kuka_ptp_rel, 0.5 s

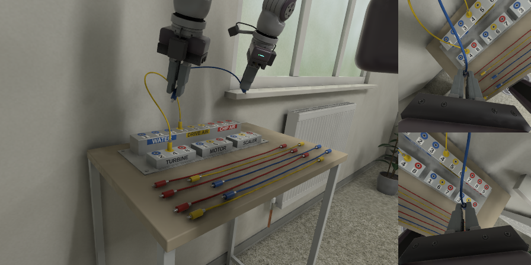R joints -19 32 25 100 102 -10 48, 501 -78 213, 38 -4 -92, 67 -67 31, 11. L joints 2 32 18 112 112 3 13, 473 195 212, 31 -4 -95, -77 -60 -23, 11. Torso joints 893. Base. Camera 10 507 284, 73 -62 -30, -63 -78 6

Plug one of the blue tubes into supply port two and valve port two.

R: PTP_REL {A1 -5.43, A2 10.06, A3 -3.60, A4 -13.28, A5 2.05, A6 8.80, A7 3.50}
R: GRIP(0.5)
L: PTP_REL {A1 8.08, A2 8.25, A3 -6.77, A4 -0.45, A5 -9.00, A6 13.78, A7 5.52}
L: GRIP(0.0)
